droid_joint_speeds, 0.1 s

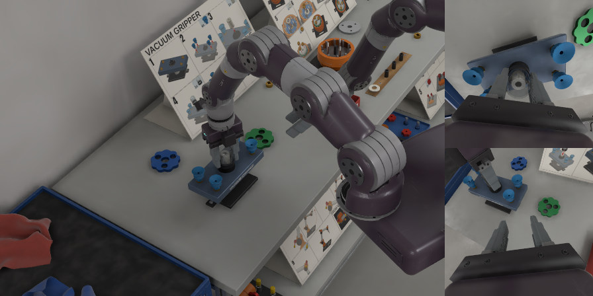R joints -21 30 56 72 122 29 28, 499 78 153, 39 59 -71, 83 -55 -1, 47. L joints 9 62 5 79 1 34 167, 536 265 108, 0 -1 -100, -6 -100 1, 42. Torso joints 862. Base. Camera -716 896 1432, 66 -33 -68, -51 -86 -8

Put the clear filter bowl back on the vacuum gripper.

[0.00, 0.01, -0.01, -0.01, -0.01, 0.00, 0.01, 0.50, 0.02, 0.06, 0.00, -0.09, 0.01, 0.06, -1.16, 0.65, 0.000, 0.000, 0.000, 0.00]
